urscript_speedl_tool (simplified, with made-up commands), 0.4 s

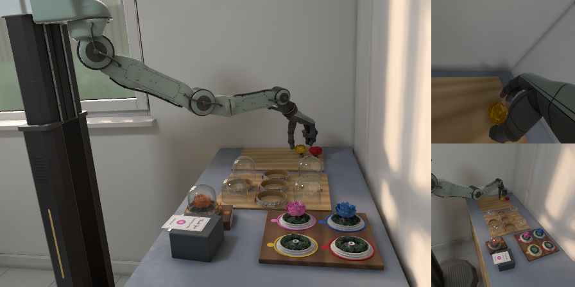R 342 478 1617, 0 100 0, 89 0 45, 72, tips 20 10 149, 31 101 150, 8 102 150, -13 49 80. Base. Camera 550, -2 27 96, 100 8 0

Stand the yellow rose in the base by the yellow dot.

speedl(in_tool([0.000, 0.000, 0.030, 0.00, 0.00, 0.00]), a=5)
rq_move(96)
set_thumb([0.000, 0.000, 0.000])
set_index([0.000, 0.000, 0.000])
set_middle([0.000, 0.000, 0.000])
set_ring([0.000, 0.000, 0.000])
set_base([0.000, 0.000, 0.000])
